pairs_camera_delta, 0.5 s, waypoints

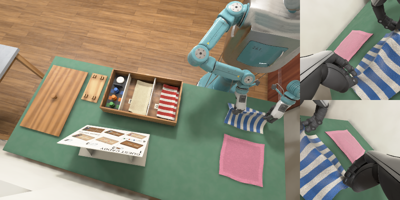R 521 54 1012, 4 40 92, -10 91 -39, 0, tips 17 43 122, 20 58 125, 5 58 125. L 698 99 987, 3 39 92, 44 -83 34, 0, tips 18 -41 123, 24 -57 125, 4 -55 124. Base. Camera 1063, -4 -37 -93

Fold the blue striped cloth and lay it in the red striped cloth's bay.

R: position x=-2 y=-16 z=-41 rotation rx=+0.1 ry=+0.0 rz=+0.0 thumb thumb_x=+2 thumb_y=+22 thumb_z=-10 index index_x=-1 index_y=-18 index_z=-8 middle middle_x=+0 middle_y=-8 middle_z=-4 | L: position x=-2 y=-16 z=-41 rotation rx=+0.0 ry=+0.1 rz=+0.0 thumb thumb_x=+1 thumb_y=-23 thumb_z=-11 index index_x=-4 index_y=+19 index_z=-8 middle middle_x=+0 middle_y=+7 middle_z=-3 | base forward=+0 left=+0 turn_left=+0.0
